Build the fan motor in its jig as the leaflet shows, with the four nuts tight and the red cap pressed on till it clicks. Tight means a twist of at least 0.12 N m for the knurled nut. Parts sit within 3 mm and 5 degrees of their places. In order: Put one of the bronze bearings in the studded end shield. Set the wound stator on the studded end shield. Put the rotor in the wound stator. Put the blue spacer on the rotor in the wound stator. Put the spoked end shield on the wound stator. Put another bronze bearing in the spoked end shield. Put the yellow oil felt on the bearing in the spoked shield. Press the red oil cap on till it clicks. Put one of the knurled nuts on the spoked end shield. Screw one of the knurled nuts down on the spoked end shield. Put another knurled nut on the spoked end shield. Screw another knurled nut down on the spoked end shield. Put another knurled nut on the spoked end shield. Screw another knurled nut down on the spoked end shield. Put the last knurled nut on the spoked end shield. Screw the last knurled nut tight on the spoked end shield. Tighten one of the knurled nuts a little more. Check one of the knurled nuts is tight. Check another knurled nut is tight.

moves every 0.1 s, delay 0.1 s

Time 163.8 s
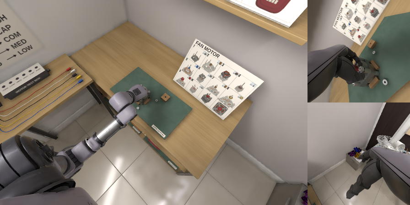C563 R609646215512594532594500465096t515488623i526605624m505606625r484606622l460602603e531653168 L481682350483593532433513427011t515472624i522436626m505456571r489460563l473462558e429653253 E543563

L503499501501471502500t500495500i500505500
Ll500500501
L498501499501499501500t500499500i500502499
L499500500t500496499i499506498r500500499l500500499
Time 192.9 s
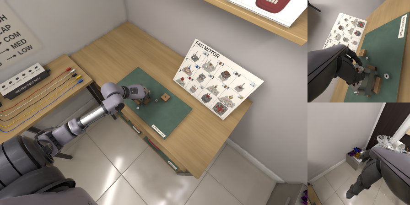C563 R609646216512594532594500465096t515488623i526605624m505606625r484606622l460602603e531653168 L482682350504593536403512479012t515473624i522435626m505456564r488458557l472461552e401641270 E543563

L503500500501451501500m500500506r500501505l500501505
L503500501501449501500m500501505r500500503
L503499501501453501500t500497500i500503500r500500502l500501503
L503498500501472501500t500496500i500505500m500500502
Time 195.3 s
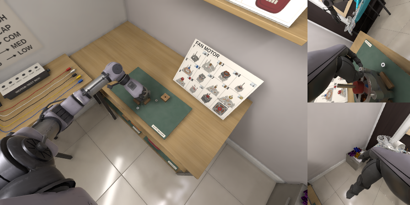C563 R609646216512594532594500465096t515488623i526605624m505606625r484606622l460602603e531653168 L482682350535593515435513575002t514466623i521442625m505455563r488458556l472461551e407630298 E543563

Lt500501500i500499500r500501500l500501500
L500500500500496500500r500501500l500501500
L500501500500476501500t500501500
L500501499500457501500i500499500
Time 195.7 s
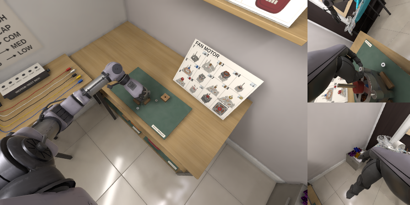C563 R609646216512594532594500465096t515488623i526605624m505606625r484606622l460602603e531653168 L482682350533593517430512570005t514467623i522440625m505455563r488458556l472461551e402630295 E543563

L500500497500452499500t500502500
L502500497501455498500t501503500i500500499
L503499498501456499500
L504498499501457499500t500501500
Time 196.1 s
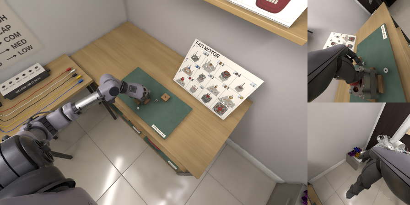C563 R609646216511594532594500465096t515488623i526605624m505606625r484606622l460602603e532653168 L482682350515593533401512509007t514469623i522438625m505455563r488458556l472461551e396635278 E543563

L503499500502456499500t500499500
L502500500502454500500t500499500m500501502r500500502l500500501
L503500500501451501500t500500501i500499501m500501505r500501504l500501503
L503500501500449501500
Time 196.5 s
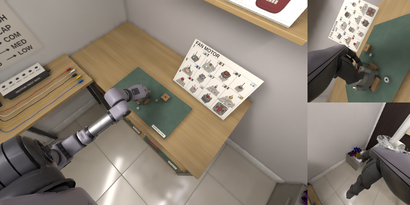C563 R609646216512594532594500465096t515488623i526605624m505606625r484606622l460602603e531653168 L482682350491593536417513445007t514469623i522438625m505456564r488458557l472461552e419651257 E543563

L503500501501448501500t501502501i500498501m500500510r500501508l500501507
L503499500501464501500t501498500i500502500
L502499499501486501500t501499500i500502500m500500505
Lt501493499i500507498m500499500r500501500l500500501
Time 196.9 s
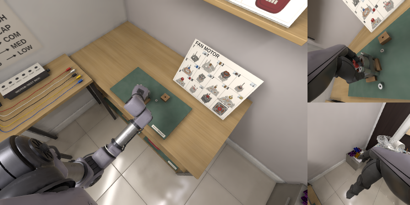C563 R609646216512594532594500465096t515488623i526605624m505606625r484606622l460602603e531653168 L482682350473593524462513408007t515469624i522437626m505456574r489460566l473462559e439654251 E543563

L498500500500502501500t500499500i500502500m500500501r500501500
L500500500500519501500t500499500i500502500m500500501
L499500499500540501500t500494498i499509497m500500499r500499499l500500499
L496500499500550500500t502485495i499514494m500500497r500500497l500500497
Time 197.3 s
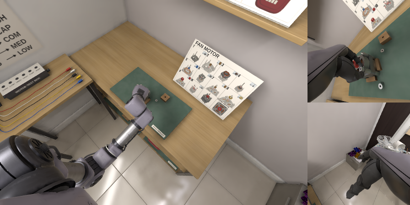C563 R609646216512594532594500465096t515488623i526605624m505606625r484606622l460602603e531653168 L482682350475593527452513413005t515468624i522440625m505456575r489460566l473462559e436653251 E543563

L496499500500549499500t502483494i499516493
L497499500500548499500i499517493m500500497r500500497
L497499500500545499500m500500497r500500497l500500498
L497500501499544499500m500500497l500500498
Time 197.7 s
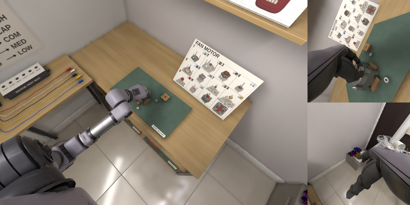C563 R609646216511594532594500465096t515488623i526605624m505606625r484606622l460602603e532653168 L482682350502592538404512475002t514465623i521441625m505456571r489460562l473462556e401641270 E543563

L497500502498544500500m500500497r500500497l500500498
L497500502499543500500m500500497l500499498
L498500502499545500500m500500497r500499497l500499498
L498499503499549500500
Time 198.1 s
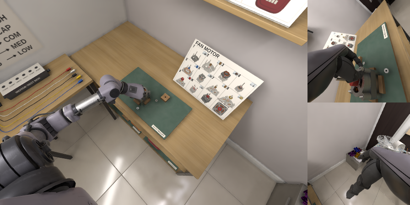C563 R609646216512594532594500465096t515488623i526605624m505606625r484606622l460602603e531653168 L482682350522593531406512531001t514465623i521441625m505456567r489460559l473462554e394630287 E543563

L499498502499539499500t504486496m500500497r500499498l500499498
L500498501498519499500
hold
Lt503485495m500499499r500498499l500499499
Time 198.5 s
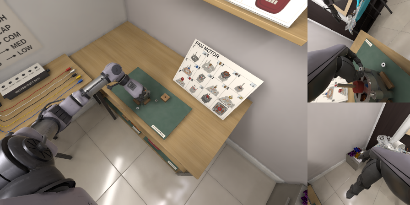C563 R609646216512594532594500465096t515488623i526605624m505606625r484606622l460602603e531653168 L482682350535592515434513574002t514465624i521442625m505456564r488459556l472461551e406630297 E543563

Lt503486495i499516494
Lt502493498i500508497r500499500
L500500500500501500500t501500500i500499500m500501501r500502501l500501501
Lt500501500r500502501
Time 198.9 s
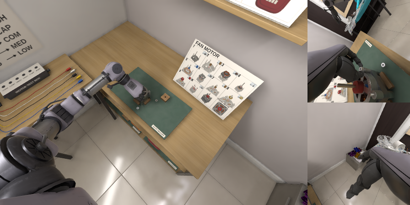C563 R609646216512594532594500465096t515488623i526605624m505606625r484606622l460602603e531653168 L482682350535593514435513574003t514466624i521441625m505455563r488457556l472460550e407630298 E543563

L500500500500499500500
L500500499500485500500t500501500i500500499
L500501499500464501500t500501500i500499500
L500501497500453501500t500502500i500498500
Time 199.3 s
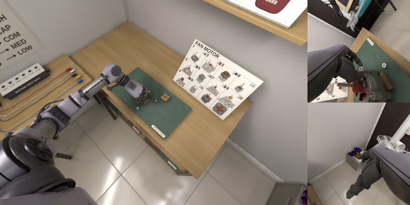C563 R609646216512594532594500465096t515488623i526605624m505606625r484606622l460602603e531653168 L482682350531593520424513563005t514467624i522439625m505456564r488459557l472461552e404630296 E543563

L501500497501453499500t501503500i500499500
L503500498501456498500
L503500498501456499500
L503499499501456499500
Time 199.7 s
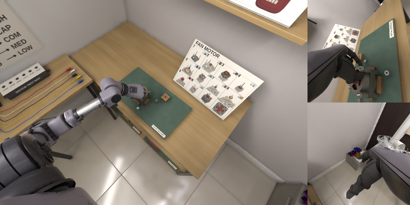C563 R609646216512594532594500465096t515488623i526605624m505606625r484606622l460602603e531653168 L482682350509593535401512491008t514470624i522437625m505456564r488459557l472461552e398638275 E543563

L503499499502455500500t500501500m500500504r500501504l500501503
L502499500502452501500i500499500m500500506r500501506l500501505
L503500500501450501500m500500506
L503500501501447501500t501501501m500500506r500500505l500501504
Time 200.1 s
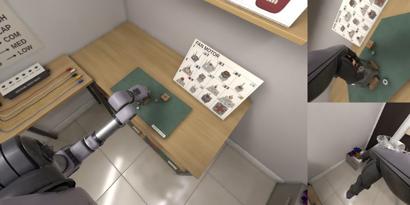C563 R609646215512594532594500465096t515488623i526605624m505606625r484606622l460602603e531653168 L482682350484593533431513429009t514471624i522437625m505456569r489460562l473462556e424652255 E543563

L503499501501457501500t501499501i500501501m500500505r500500504l500501504
L502499500501478501500t501496501i500503501
Lt500495500i500504500
Lt500496499
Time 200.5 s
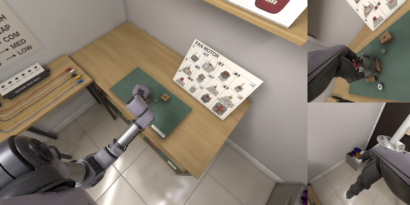C563 R609646216512594532594500465096t515488623i526605624m505606625r484606622l460602603e531653168 L482682350472593525462513408005t515468625i522439626m505457574r489460566l473463560e440654251 E543563

L500500500500511501500t500491497i499509497m500500498r500500499l500500498
L499500500500532501500t501486496i499514495m500500497r500500497
L496500499500546500500t502483494i499515494m500500497l500500497
L496499499500550499500t503481494i499516494m500500497r500500497
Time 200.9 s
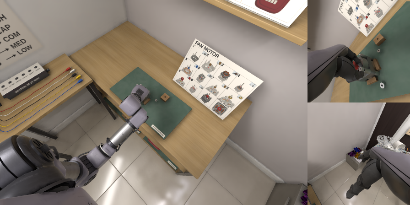C563 R609646215511594532594500465096t515488623i526605624m505606625r484606622l460602603e531653168 L482682350483593534429512430002t514465624i521441625m505456572r489460563l473463558e425652254 E543563

L497499500500550499500t503484495i499515494m500500497r500500497l500500498
L497499501500547499500t504486495m500500497l500500498
L498500501499544499500t503488496i499513495m500500497r500500497l500500498
L498500501499543500500t503490497i499511496m500500497r500499497l500500498
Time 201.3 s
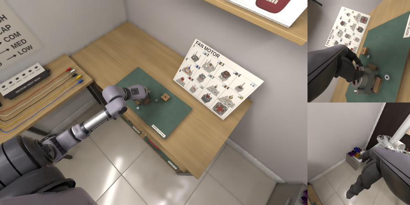C563 R609646216511594532594500465096t515488623i526605624m505606625r484606622l460602603e532653168 L482682350506592538402512485001t514465624i522441625m505456568r489460561l473463555e402642268 E543563

L497500502499543500500t503490497i499510497m500500497l500499498
L497500502498543500500i499509497m500500497r500499498l500499498
L497500502498548500500t502491498m500500497r500499498l500499498
L499499502499547500500t502493498i499509497m500499498
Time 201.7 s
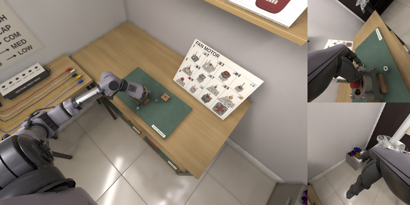C563 R609646216512594532594500465096t515488623i526605624m505606625r484606622l460602603e531653168 L482682350527593526413511548001t515464624i522440626m505456565r488459557l473462553e395629289 E543563

L501499501499528499500t501494499r500499499l500499499
Lt500495498i499508497r500499499
L500500500499502500500t500494498r500499500l500499499
Lt501495498i500505498m500500501l500499500
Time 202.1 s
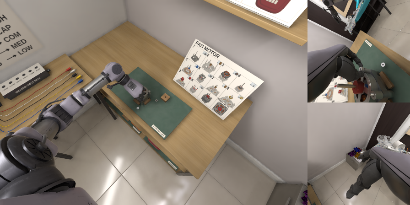C563 R609646216512594532594500465096t515488623i526605624m505606625r484606622l460602603e531653168 L482682350535592515435513574003t515466624i522441625m505455563r488457556l472461551e406630298 E543563

Lt501496499m500500502r500500502l500500501
Lt501497499i500503499m500500501r500500501
Lt500499500i500501500m500500499r500500499l500501500
Lt499500500i500501500l500500499
Lt500501500i500499500r500500499
L500501499500493500500t500501500
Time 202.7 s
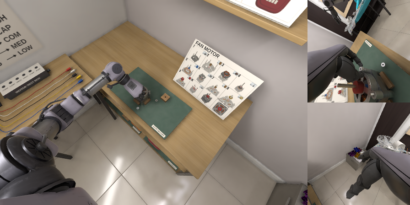C563 R609646216512594532594500465096t515488623i526605624m505606625r484606622l460602603e531653168 L482682350535592515435513575004t515467624i522439626m505455563r488457556l472461551e407630298 E543563

L501501499500472501500t500501500i500499500
L500502498500455501500t500503500i500498500
L500501496500454500500t500504500i500498499
L502500497500456499500t501504500
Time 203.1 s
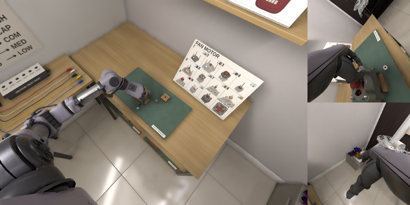C563 R609646216511594532594500465096t515488623i526605624m505606625r484606622l460602603e532653168 L482682350521593530405511530008t513469624i522437626m505455563r488457556l472461551e395630287 E543563

L503500497501457498500t502504500
L503499498502456499500t501501500m500501503r500501503l500501502
L502499499501456500500i500500501m500500506r500501505l500501504
L503499500501454500500m500500506r500501505l500501505
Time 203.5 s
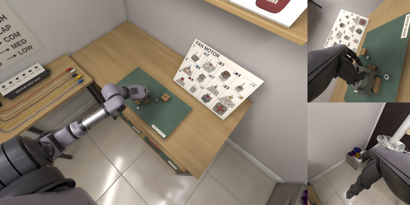C563 R609646215512594532594500465096t515488623i526605624m505606625r484606622l460602603e531653168 L482682350500593536407513466010t515472624i522436625m505456566r488458558l473461553e405645266 E543563

L503500501501451501500m500500506r500501506l500501505
L503501501501448501500m500501505r500501505l500501504
L503500501501450501500i500502500m500500505r500501504l500501503
L502499500501468502500t500497501i500505500l500500502
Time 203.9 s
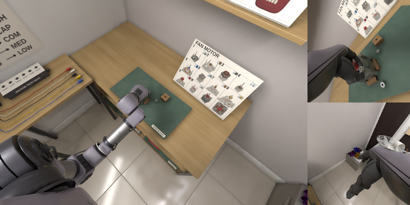C563 R609646215512594532594500465096t515488623i526605624m505606625r484606622l460602603e531653168 L482682350478593528447513416010t515471624i522436626m505457572r489459564l473462558e428653253 E543563

Lm500500501
Lt500496501
L499500500501504500500t500498499i500503499
L499500500500523500500t500497499i500502499
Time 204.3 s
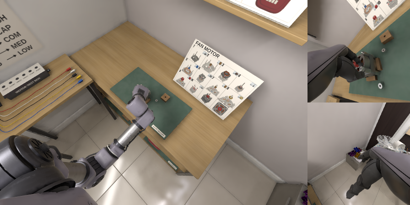C563 R609646216512594532594500465096t515488623i526605624m505606625r484606622l460602603e531653168 L482682350472593526460513409005t515468625i522440626m505457574r489460566l473462560e439654251 E543563

L497501499500543501500
L496500499500550500500i500502499
L497499499500550499500t500493498i499509497m500500499r500500499l500500499
L498499499500548499500t501487496i499516495m500500497r500500497l500500497
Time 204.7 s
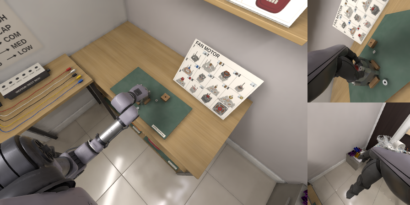C563 R609646216511594532594500465096t515488623i526605624m505606625r484606622l460602603e532653168 L482682350493592538412512454003t515466624i522440625m505457574r489460565l473462560e412648261 E543563

L498500500499546499500t501483494i498519493
L497501500498543500500m500500497r500500497l500500497
L497500501498544500500t503486496i499515494m500500497r500500497l500500498
L497500502499544500500t504489497i499512495m500500497l500500498
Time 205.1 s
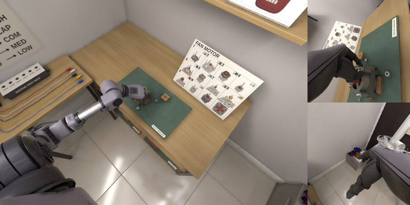C563 R609646216511594532594500465096t515488623i526605624m505606625r484606622l460602603e532653168 L482682350514593535401512510001t513465623i521442626m505456571r489460562l473462556e396636277 E543563

L497500502499547500500t504491497i499510496m500500497r500500497l500500498
L498500502499550500500t503494498i499509497m500500497l500499498
L499499501498536499500t502495499i499509497m500500497r500499497l500499498
L500499500498516499500t502494499i499511497m500500497l500499498
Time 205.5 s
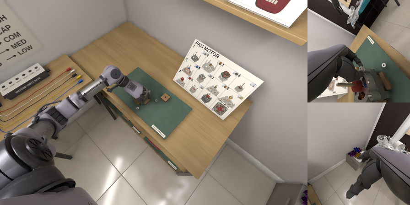C563 R609646216512594532594500465096t515488623i526605624m505606625r484606622l460602603e531653168 L482682350534592518430512570002t515465624i522440626m505456567r489460559l473462554e402630295 E543563

Lt501491497i499511496l500499498
Lt501492498i499509497m500499498r500499499
Lt502495498i500507497l500499499
Lt502496499i500505498m500499500r500499500
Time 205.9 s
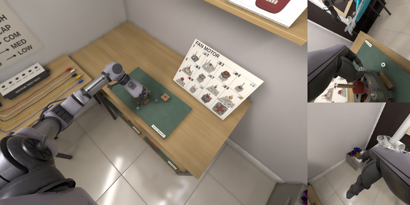C563 R609646216512594532594500465096t515488623i526605624m505606625r484606622l460602603e531653168 L482682350535593515435513575003t515466624i521441626m505455563r488458557l472460551e407630298 E543563

Lm500500502r500500501l500500501
hold
Lt501498500i500502500m500501500
L499500500500501500500t500501500i500499500m500500498r500500499l500500499
hold
L500500499500497500500t500501500
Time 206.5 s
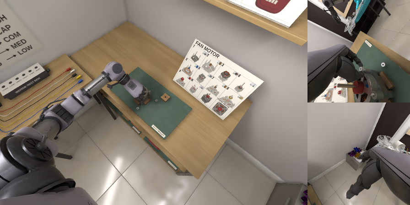C563 R609646216512594532594500465096t515488623i526605624m505606625r484606622l460602603e531653168 L482682350535593514435513575005t515467624i522439626m505456564r488458557l472460552e407630298 E543563

L500501499500478501500t500502500i500499500
L500502498500458501500t500503500i500498500
L500501497500453500500t500504500i500497500
L501500497501455499500t501505500
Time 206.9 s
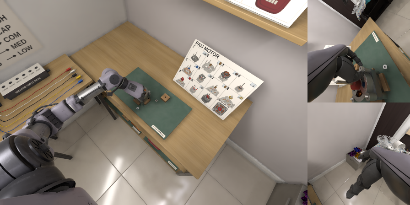C563 R609646216511594532594500465096t515488623i526605624m505606625r484606622l460602603e532653168 L482682350522593529407511535008t513469624i522437626m505456563r488458556l472460551e395630288 E543563

L503500497501456498500
L503500497501456498500m500500502r500501502l500500502
L503499499501456499500t501500501m500500506r500501505l500501504
L503499501501454500500r500502506l500501504
